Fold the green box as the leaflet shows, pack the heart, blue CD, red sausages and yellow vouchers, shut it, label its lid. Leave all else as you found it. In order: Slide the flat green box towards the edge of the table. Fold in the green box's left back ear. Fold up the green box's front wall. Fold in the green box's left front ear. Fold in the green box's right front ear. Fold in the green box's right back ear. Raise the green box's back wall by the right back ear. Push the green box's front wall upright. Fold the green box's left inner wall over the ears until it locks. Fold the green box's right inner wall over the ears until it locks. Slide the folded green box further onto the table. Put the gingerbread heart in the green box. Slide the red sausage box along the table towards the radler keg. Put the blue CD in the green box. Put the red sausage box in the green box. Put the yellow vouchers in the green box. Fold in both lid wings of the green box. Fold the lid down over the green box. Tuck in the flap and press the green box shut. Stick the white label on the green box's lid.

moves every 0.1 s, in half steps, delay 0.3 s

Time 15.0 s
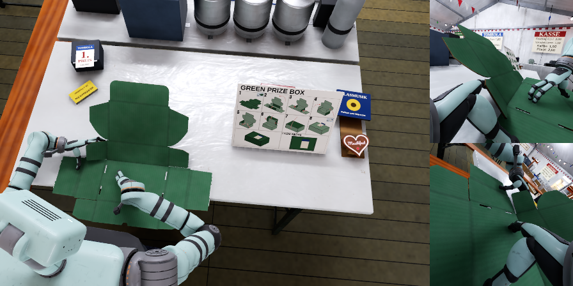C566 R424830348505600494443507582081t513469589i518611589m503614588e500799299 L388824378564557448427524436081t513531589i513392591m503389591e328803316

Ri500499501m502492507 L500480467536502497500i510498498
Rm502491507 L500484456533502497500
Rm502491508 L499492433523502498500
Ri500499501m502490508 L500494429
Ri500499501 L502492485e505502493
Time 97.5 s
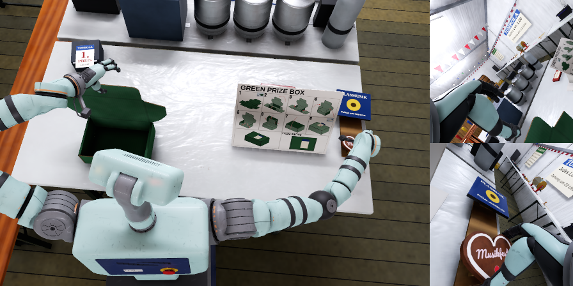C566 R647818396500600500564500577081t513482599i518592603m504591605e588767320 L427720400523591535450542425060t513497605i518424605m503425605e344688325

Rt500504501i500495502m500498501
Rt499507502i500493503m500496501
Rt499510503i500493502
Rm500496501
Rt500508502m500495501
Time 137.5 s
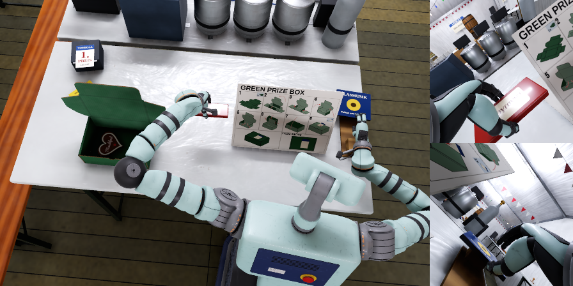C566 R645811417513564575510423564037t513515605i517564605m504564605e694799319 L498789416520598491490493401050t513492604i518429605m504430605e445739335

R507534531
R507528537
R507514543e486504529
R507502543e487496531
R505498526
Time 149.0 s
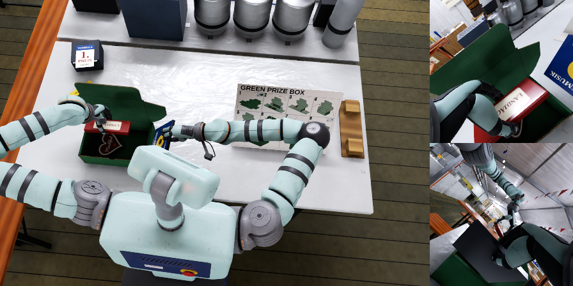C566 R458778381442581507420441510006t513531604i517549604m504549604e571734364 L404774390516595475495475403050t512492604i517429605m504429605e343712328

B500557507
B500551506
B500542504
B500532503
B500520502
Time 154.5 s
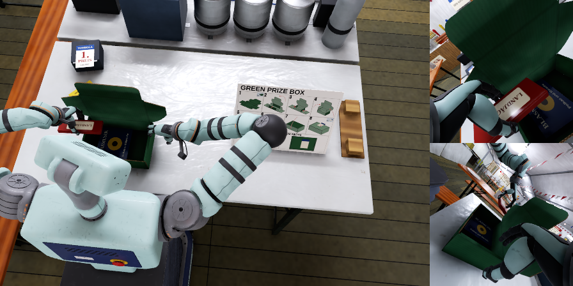C566 R460792386476596511412474539056t513505605i517573605m503574605e544710351 L389789395518597482497482402050t513492604i517429605m504429605e308739358

L577544498524506494500
L547526495516504496500
hold
hold
hold
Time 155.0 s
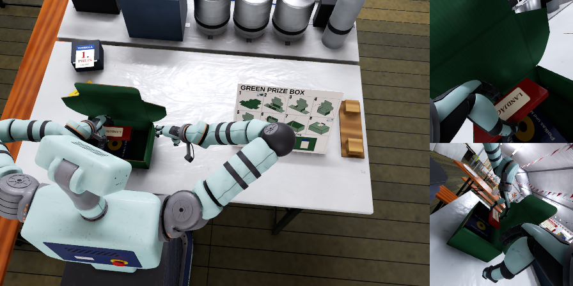C566 R462791385476597511412474540056t513505605i517573605m503574605e546709349 L409800395521598498492499400050t513492604i517429605m504430605e323759371

hold
hold
L497498500
L497498500
L497498500
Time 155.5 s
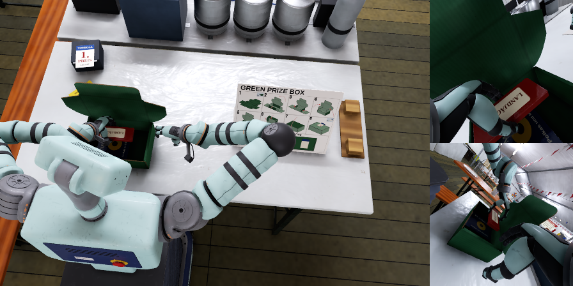C566 R462791385476597511412474540056t513505605i517573605m503574605e546709349 L409800395521598498492500400050t513492604i517429605m504430605e323759370

hold
hold
Li501506500m499505499
L500512497
L497542497
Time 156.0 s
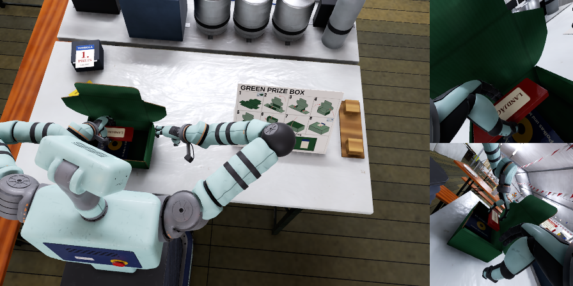C566 R462791385476597511412474540056t513505605i517573605m503574605e546709349 L409801396521598498492500400050t513492604i517429605m504430605e323759370

L496564498
L496572498
L497564497e502534482
L499544499e502520490
L500524497e503512494
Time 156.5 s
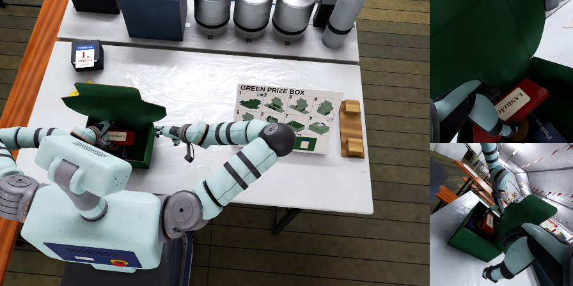C566 R462791385476597511412474540056t513505605i517573605m503574605e546709349 L408814396520598498492499400050t513492604i518429605m503430605e323767366

hold
hold
hold
hold
hold
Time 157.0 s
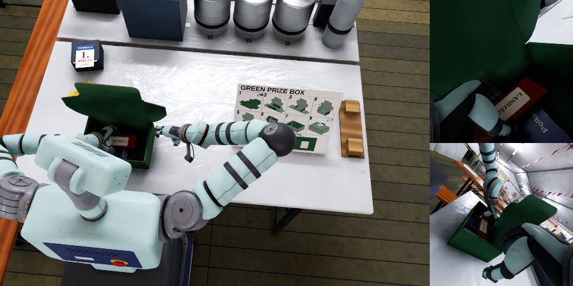C566 R462791385476597511412474540056t513505605i517573605m503574605e546709349 L408820395521598498492500400050t513492604i518429605m503430605e323770364

hold
L501496499
hold
L500496497
hold
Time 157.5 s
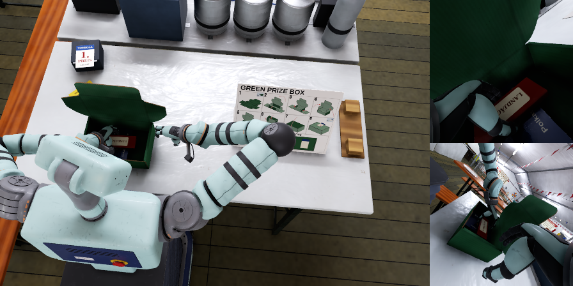C566 R462791385476597511412474540056t513505605i517573605m503574605e546710349 L408820395521598498492500400050t513492604i518429605m503430605e323770364

Lt500491500i500505500m500504500
Lt500497500i500502500m500502500
Lt500501500i500499500m500499500
Lt500501500m500499500
Lt500501500i500498500m500498500
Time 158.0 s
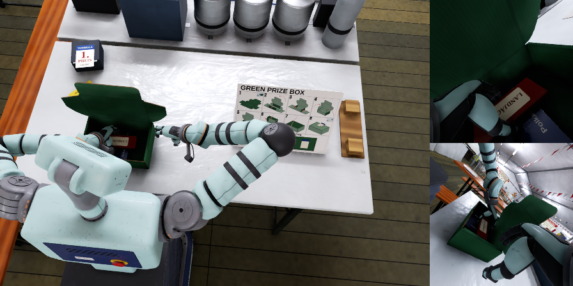C566 R462791385476597511412474540056t513505605i517573605m503574605e546709349 L408820395521598498492500400051t513492605i518429605m503429605e323770364

Lt500502500i500497500m500498500
Lt500505500i500495500m500495500
Lt500510500i500491500m500490500
Lt500508500m500492500
hold
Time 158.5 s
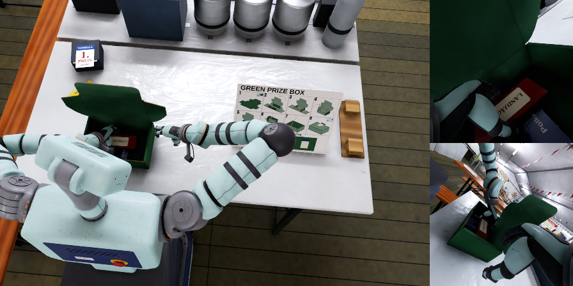C566 R462791385476597511412474540056t513505605i517573605m503574605e546709349 L408820395521598498492500400058t513496604i518425605m503426605e323770364

L499496499
L499490499
L500482497
L500478497
L501474499
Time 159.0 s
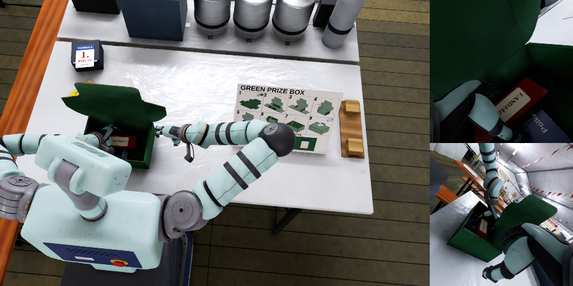C566 R462791385476597511412474540056t513505605i517573605m503574605e546710349 L408820395521598498492500400073t513504604i518418605m503418605e323770364

L500456500
L500436500
L500430497
L500432497
L500454497
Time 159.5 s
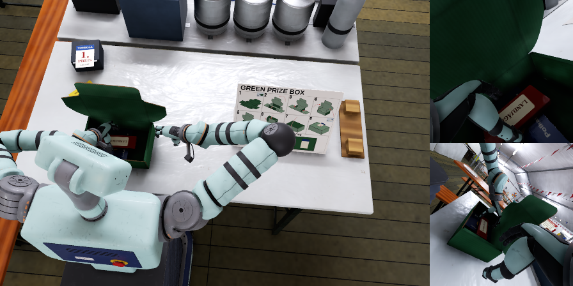C566 R462791385476597511412474540056t513505605i517573605m503574605e546710349 L408809396521598498492500400073t513504604i518418605m503418605e323765367

hold
hold
hold
hold
L486470497489508502500t500502500i500498500m500498500e487454504
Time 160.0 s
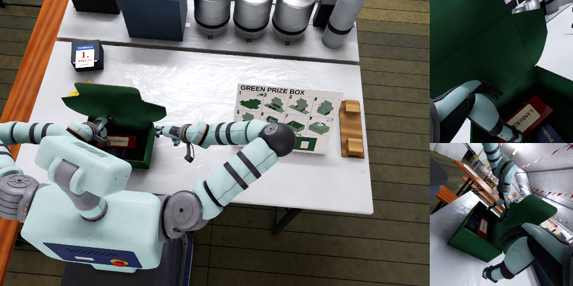C566 R462791385476597511412474540056t513505605i517573605m503574605e546710349 L408800395521598498492500400073t513504604i518418605m503418605e323759369

L472440493479518506500t500507499i500493499m500492500e470418500
L458424490477522508500t500512496i500488496m500487498e460412483
L445422491480524508500t500515493i500485492m501483493
L433424489488524505500t501516490i499486490m501485491
L424426488496524501500t499516488i500485489m500486490
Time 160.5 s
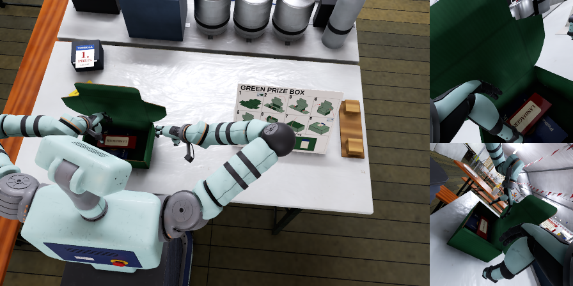C566 R462791385476597511412474540056t513505605i517573605m503574605e546710349 L403790394516597485482487402081t513511603i518410604m503411605e317746368

L421428488500524503500i500488491m500489492
L421432494501524501500t500506494i500493494m500493494
L419438509504524499500i500497497
L417448528507524496500t500501499
L420462546509524495500
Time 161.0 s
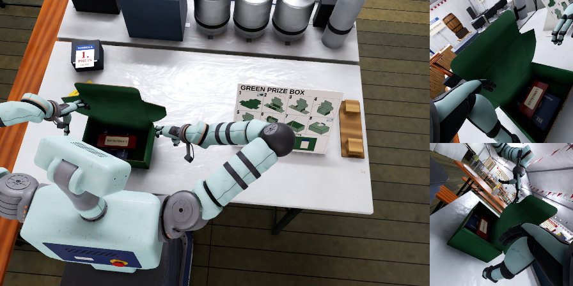C566 R462791385476597511412474540056t513505605i517573605m503574605e546710349 L383771391509597478461483409081t512530590i518391591m504391592e303725347

L425480561510524493500
L438510571509522495500
L454536577506518497500
L466550578506514500500
L473558577506512500500
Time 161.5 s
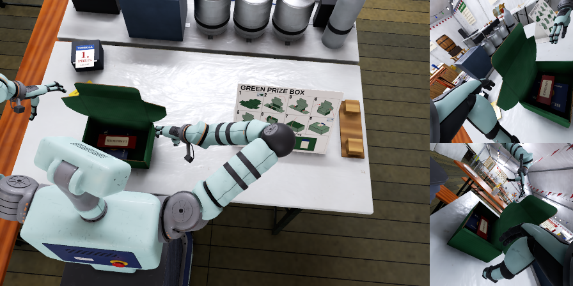C566 R462791385476597511412474540056t513505605i517573605m503574605e546710349 L362765406510598483442492419081t512531589i518390590m504390591e300718336

L474560575506512500500
L477560575507512502500
L488564573508510503500
L501570569508508506500
L519574562510506507500
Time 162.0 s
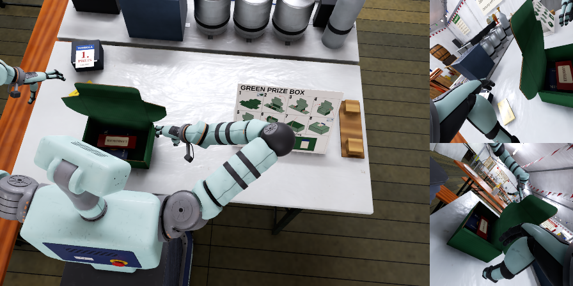C566 R462791385476597511412474540056t513505605i517573605m503574605e546709349 L353780428510598486432496427081t512531589i518390590m504390591e304737351

L535578555511504509500
L542578551512502508500
L542578551512502508500
L542578551512502508500
L541572547512502508500
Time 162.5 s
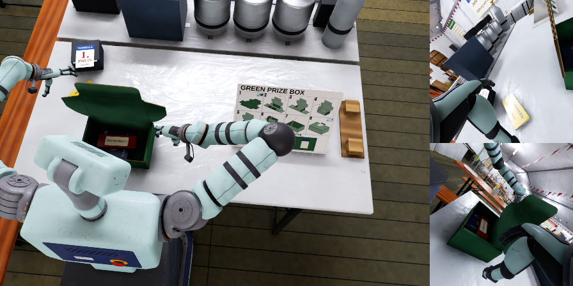C566 R462791385476597511412474540056t513505605i517573605m503574605e546709349 L358801445505600493429499430081t512531589i518390590m504390591e315753364

L529542528508500506500
L514512509504500504500
hold
hold
hold
